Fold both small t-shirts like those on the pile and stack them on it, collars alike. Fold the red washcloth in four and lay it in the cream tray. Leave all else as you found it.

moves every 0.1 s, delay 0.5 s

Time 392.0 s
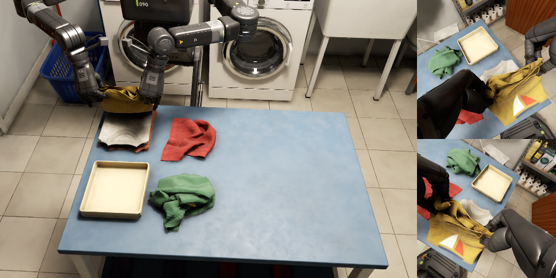C547 R417724505526588539505539408003t515533625i521552626m503551627r488547622l472586610e353670568 L452724503478588541513461591001t515466624i522447626m503451627r487453622l472412610e535674545

R500518488506500500500 L500518488506500500500
R500519488506500500500 L500519489506500500500
R500520489506500500500 L500519490505500500500
R500520490505500500500 L500519490505500499500
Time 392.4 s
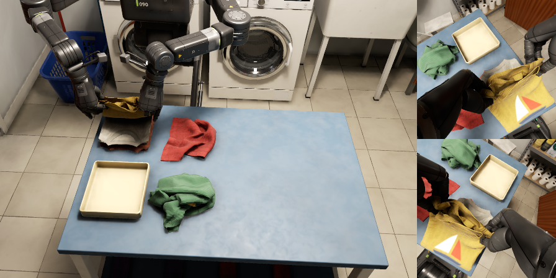C547 R417730498526584548505549413003t515533625i521552626m503551627r488547622l472586610e361674563 L452730497478584550513452587001t515466624i522447626m503451627r487453622l472412610e527678543

R500518493504500500500 L500518492504500499500
R500515495503500500500 L500515494504500500500
R499511497502500500500 L500511497
R500507499502500500500 L500507498501500500500
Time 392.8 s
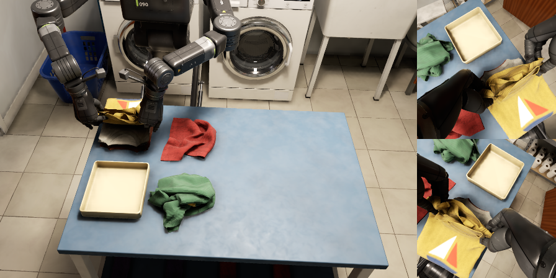C547 R417737493527579555505556417003t515533625i521551626m503550627r488547622l472586610e372680559 L452737492478579557513444582001t515466624i522447626m503451627r487453622l472412610e519683542

R500503500
L500501501
hold
hold
